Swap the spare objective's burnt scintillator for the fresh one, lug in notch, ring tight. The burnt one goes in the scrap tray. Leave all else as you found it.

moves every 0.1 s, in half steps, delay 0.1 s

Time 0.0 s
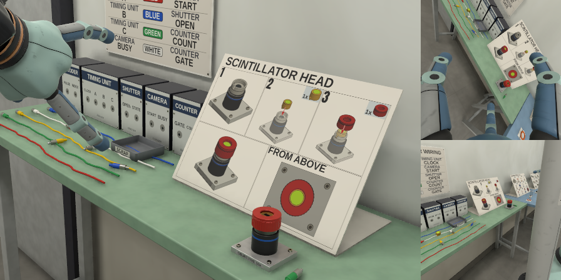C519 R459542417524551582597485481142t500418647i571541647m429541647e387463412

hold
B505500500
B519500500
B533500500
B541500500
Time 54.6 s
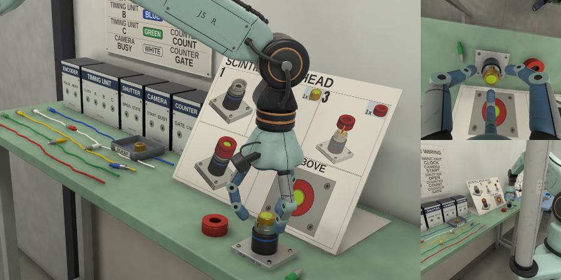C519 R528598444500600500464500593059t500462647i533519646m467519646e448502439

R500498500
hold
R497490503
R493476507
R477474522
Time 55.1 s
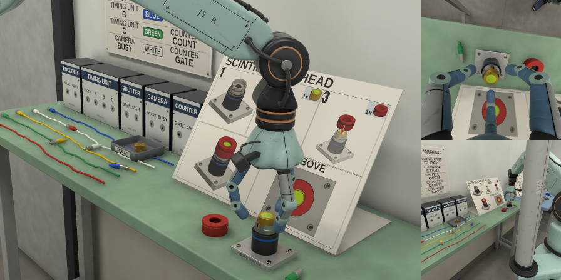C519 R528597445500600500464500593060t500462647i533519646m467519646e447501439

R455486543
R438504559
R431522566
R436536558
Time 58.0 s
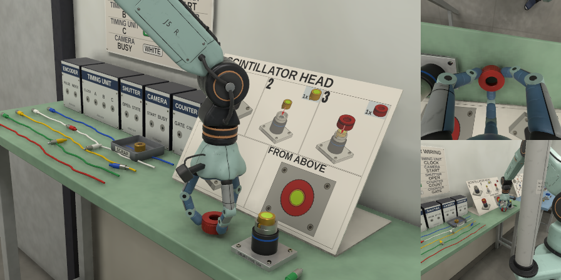C519 R508610463500600500464500593040t500473646i525515646m476515646e441493449

R527442474500496500500
R538440464500494500500
R546440456500494500500
R552448450500494500500
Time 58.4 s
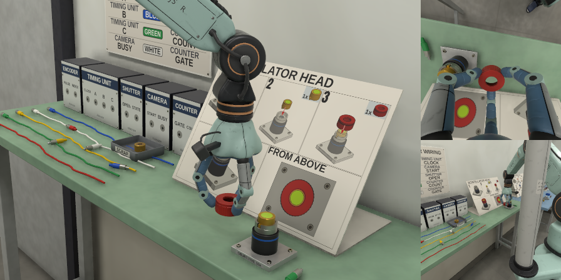C519 R514597457500600500461500592040t500473646i525515646m476515646e440491446

R554458449500494500500
R546478453500494500500
R539494463
R523508478500498500500
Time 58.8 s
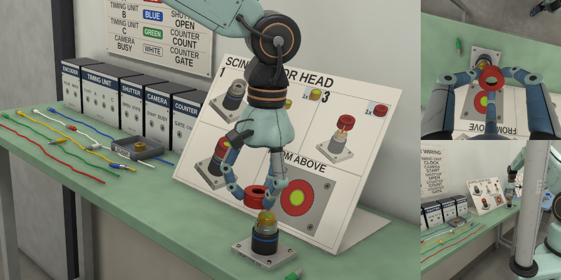C519 R525590446500600500457500590040t500473646i525515646m476515646e444495441

R510514490
R503510497
R500506500
hold
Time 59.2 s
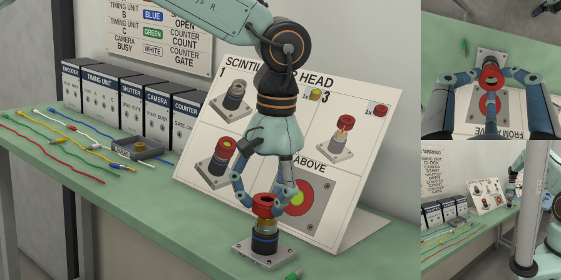C519 R528592444500600500456500590040t500473646i525515646m476515646e446499439

hold
R501500501
hold
hold
R501504499
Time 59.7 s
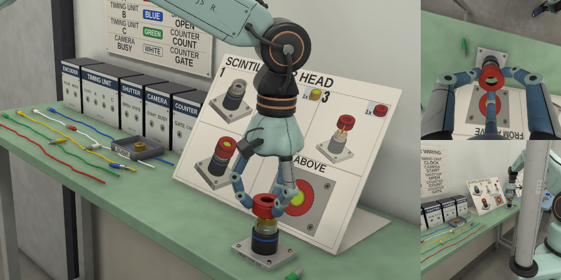C519 R528592444500600500456500590040t500473646i525515646m476515646e446499439

R501508499
R500510500
R500510500
R500510500
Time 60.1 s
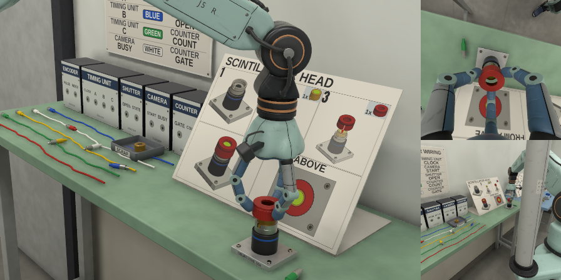C519 R528594444500600500456500590040t500473646i525515646m476515646e447500439

R500510500
R500510500
R500510500
R500506500
